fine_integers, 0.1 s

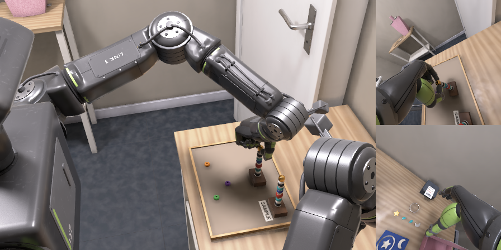R 573 -195 304, 0 0 -100, 100 0 0, 96, tips 15 -12 123, 21 106 124, 4 106 125, -13 107 122, -28 104 102. L 517 184 114, 0 0 -100, 26 -96 0, 4, tips 18 -32 106, 18 -59 108, 7 -44 74, -10 -40 66, -21 -39 59. Base. Camera 271 -485 853, 9 73 -67, 98 -17 -5
57330,-19496,30387,-22196,-22199,22,9600,1496,-1195,12309,2111,10564,12424,395,10618,12530,-1254,10668,12163,-2815,10435,10223,51744,18399,11404,31126,4178,24,440,1764,-3177,10634,1843,-5862,10761,662,-4372,7418,-961,-4001,6587,-2129,-3914,5935,0,0,0

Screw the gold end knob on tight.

57303,-19482,30414,-22203,-22203,36,9600,1493,-1193,12310,2112,10562,12425,394,10616,12531,-1256,10666,12164,-2816,10434,10224,51743,18532,11406,31258,-3068,3,0,1864,-3777,10334,1943,-5262,10461,661,-4371,7127,-961,-4001,6296,-2029,-3914,5635,6,-4,0
